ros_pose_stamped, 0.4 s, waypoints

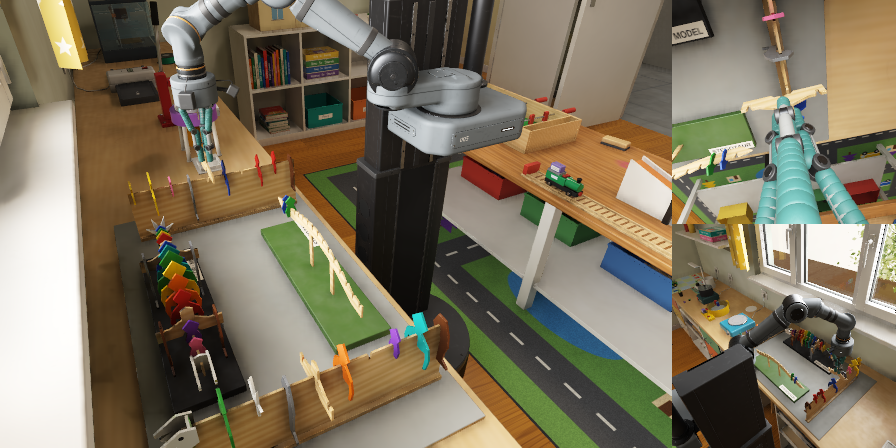R -189 -542 211, 0 0 -100, -85 -52 0, 8. Base. Camera 898 -714 710, -74 37 -56, 44 90 0
pose: {position: {x: -0.1891, y: -0.5425, z: 0.2115}, orientation: {x: 0.873, y: -0.488, z: 0.002, w: 0.001}}
gripper: {position: 0.0080}
base: {forward: 0.0000, left: 0.0000, turn_left: 0.000}

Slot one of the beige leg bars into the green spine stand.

pose: {position: {x: -0.0523, y: -0.4980, z: 0.2199}, orientation: {x: 0.962, y: -0.274, z: 0.000, w: -0.002}}
gripper: {position: 0.0000}
